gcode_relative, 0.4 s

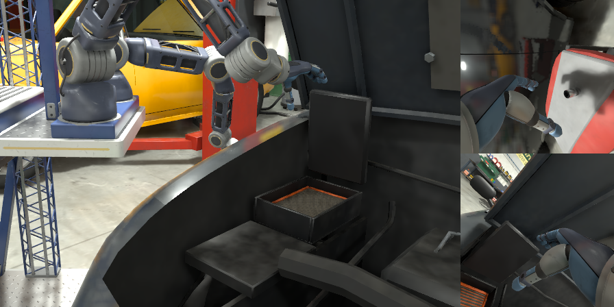R 746 -266 1001, 46 39 -80, 67 44 60, 81, tips 13 -10 103, 18 89 104, 3 90 105, -11 90 102. L 703 374 548, 41 40 -82, -65 76 5, 81, tips 12 10 103, 20 -89 104, 6 -89 105, -8 -34 55. Camera 516 -1355 1182, 5 95 -29, 100 -4 3

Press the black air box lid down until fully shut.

T1 G91 G1 X45.4 Y30.2 Z-15.4 A3.0 B-8.0 C5.9 S80.6
T2 G91 G1 X-0.1 Y-0.4 Z40.7
